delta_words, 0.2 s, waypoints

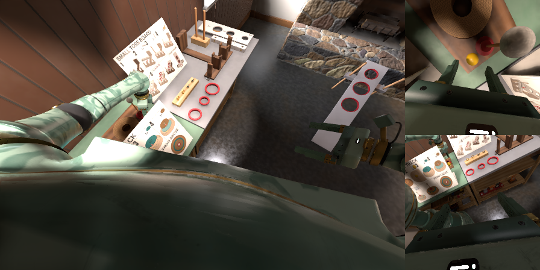R 339 404 168, -63 58 52, 67 7 74, 110. L -324 643 435, -24 97 -5, -20 0 98, 62. Base. Camera 737, 0 92 40, 100 0 0

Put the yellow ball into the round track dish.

R right 0 L down 3 tipaway 0 B500500500
